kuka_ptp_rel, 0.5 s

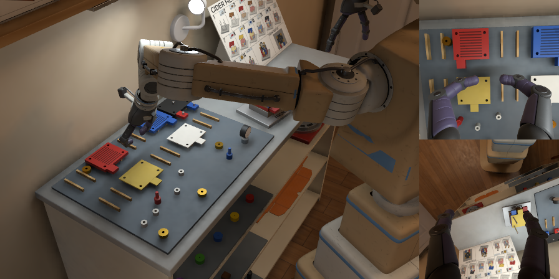R joints 132 10 -116 96 -69 38 84, 387 -132 267, 0 0 -100, 0 100 0, 126, tips 0 -74 146, 0 74 147. L joints 102 56 -119 77 -58 -5 -132, 494 520 91, 31 15 -94, 44 -90 0, 34, tips 0 26 131, 0 -25 131. Torso joints 503. Base. Camera -462 853 871, 67 -40 -62, -51 -86 0

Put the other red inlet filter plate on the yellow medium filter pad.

R: PTP_REL {A1 -0.04, A2 0.46, A3 -0.13, A4 0.22, A5 0.07, A6 -0.12, A7 -0.22}
L: PTP_REL {A1 0.11, A2 -0.22, A3 0.06, A4 0.24, A5 -0.28, A6 -0.21, A7 0.36}
SET_base({forward -16.4, left 75.9, turn_left -0.01})
